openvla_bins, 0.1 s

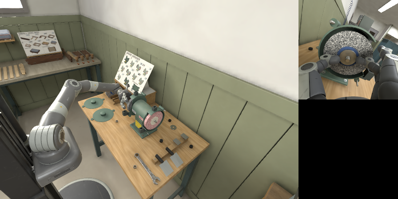R -114 29 1168, 66 46 -59, -67 1 -74, 41, tips 0 -35 158, 30 95 176, 0 30 160, -30 94 176. Base. Camera 882, 5 -81 -58

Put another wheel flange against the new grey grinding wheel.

124 126 131 128 128 128 79 128 126 128 128 128 128 128 130 128 128 128 128 128 128 128
